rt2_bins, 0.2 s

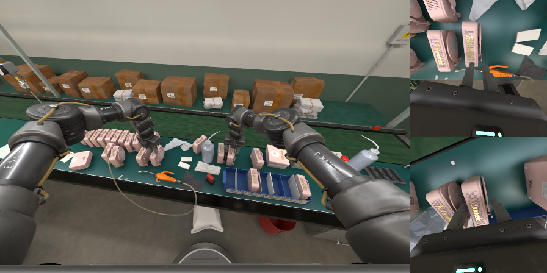R 653 -165 82, 0 0 -100, -23 -97 0, 56. L 611 289 135, 1 0 -100, -38 -93 0, 20. Base. Head 0 46. Camera 131 0 747, 70 0 -72, 0 -100 0

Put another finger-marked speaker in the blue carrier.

0 128 128 128 128 128 128 132 128 128 128 128 128 128 209 128 128 128 128 128
